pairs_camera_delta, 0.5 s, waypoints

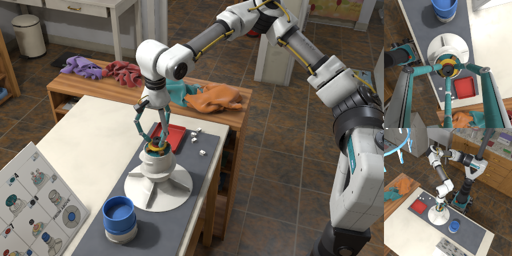R -109 36 1149, -3 77 63, -48 -57 67, 36, tips 0 -25 199, 21 12 199, -21 12 200. Base. Camera 979, 4 -77 -63

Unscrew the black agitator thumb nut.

position x=+0 y=+0 z=+0 rotation rx=-1.9 ry=+39.7 rz=+32.4 grip=-1 thumb thumb_x=+0 thumb_y=+0 thumb_z=+1 index index_x=+0 index_y=+0 index_z=+0 middle middle_x=+1 middle_y=+0 middle_z=+0 | base forward=+0 left=+0 turn_left=+0.0
